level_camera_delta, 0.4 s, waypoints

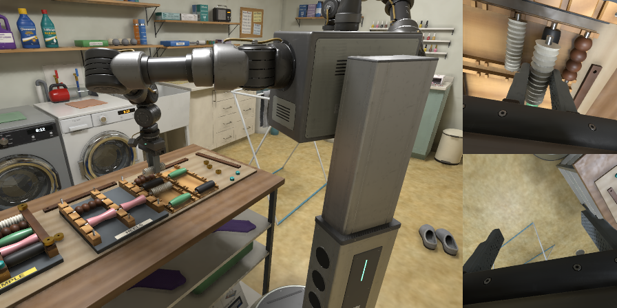R 378 129 1166, 0 100 0, -93 0 -36, 110. L -289 480 961, 0 100 0, -75 0 67, 29. Base. Camera 582, 0 40 92, 100 -1 0

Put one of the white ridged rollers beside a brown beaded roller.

R501500500 L384505445493500507472 B500500500
